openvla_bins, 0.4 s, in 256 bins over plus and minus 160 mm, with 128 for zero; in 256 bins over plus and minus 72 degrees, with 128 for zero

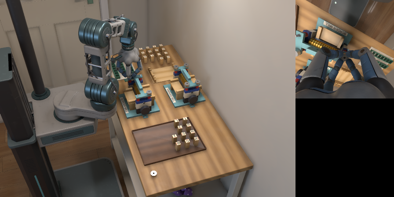R -91 -120 1607, 0 74 68, 1 -68 74, 18, tips 0 -19 156, 18 0 156, 0 18 156, -19 0 157. Base. Camera 1141, 0 -74 -68

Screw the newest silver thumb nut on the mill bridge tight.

128 128 128 128 191 185 6 128 128 128 128 128 128 128 128 128 128 128 128 128 128 128
